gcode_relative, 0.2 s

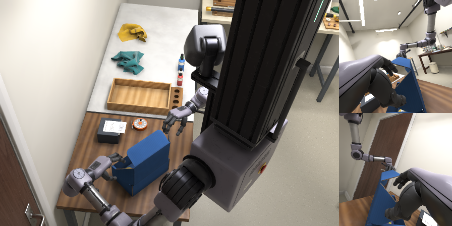R 394 -187 232, -9 66 -75, 36 72 59, 65, tips 15 7 124, 24 87 126, 5 87 125, -11 40 66, -27 38 59. L 428 136 234, -21 -63 -75, -21 78 -59, 64, tips 15 -8 124, 24 -87 125, 5 -87 125, -11 -40 66, -27 -38 59. Base. Camera -256 712 1562, 41 -54 -73, -76 -65 6

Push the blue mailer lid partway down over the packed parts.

T1 G91 G1 X-8.2 Y6.0 Z0.6 A4.1 B-10.9 C-2.5 S79.6
T1 M100 (thumb) 0.0 -3.6 0.0
T1 M100 (index) 0.3 3.6 0.0
T1 M100 (middle) 0.0 3.4 0.0
T2 G91 G1 X-8.3 Y-1.7 Z1.4 A-6.6 B-9.8 C2.2 S79.1
T2 M100 (thumb) 0.0 3.3 0.1
T2 M100 (index) 0.3 -3.4 -0.1
T2 M100 (middle) 0.0 -3.6 0.0
